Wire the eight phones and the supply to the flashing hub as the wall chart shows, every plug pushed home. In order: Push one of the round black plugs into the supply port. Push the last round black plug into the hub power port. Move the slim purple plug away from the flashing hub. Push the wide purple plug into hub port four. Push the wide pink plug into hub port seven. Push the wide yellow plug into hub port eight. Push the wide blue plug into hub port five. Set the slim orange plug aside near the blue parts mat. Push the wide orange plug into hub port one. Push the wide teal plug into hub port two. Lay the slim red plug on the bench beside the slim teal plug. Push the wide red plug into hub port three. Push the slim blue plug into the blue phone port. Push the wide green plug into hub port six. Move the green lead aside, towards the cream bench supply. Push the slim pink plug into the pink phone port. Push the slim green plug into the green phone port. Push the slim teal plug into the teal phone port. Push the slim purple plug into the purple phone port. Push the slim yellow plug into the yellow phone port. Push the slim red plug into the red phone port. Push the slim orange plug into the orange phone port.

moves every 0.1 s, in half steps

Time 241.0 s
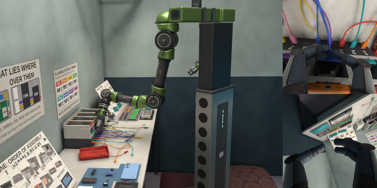C513 R602604856427568509464474411020t500481630i512517631m488518630e622615769 L426667700477597503489500401007t500513630i512490631m488487632e521614685

L501502498t500491494i500506496m500508496
L501502498501500498500t500484490i500510493m500513493
L498502499t500482487i500513492m500515492
L496500499499500496500
L492500500t500484489
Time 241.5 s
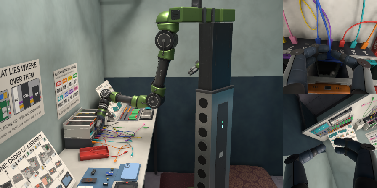C513 R602603856427568509464474411020t500481630i512517631m488518630e622615769 L426667700479598503488500401004t500510628i512491630m488488631e521614685

L490500499
L485500500
L482500499
L481502501
hold
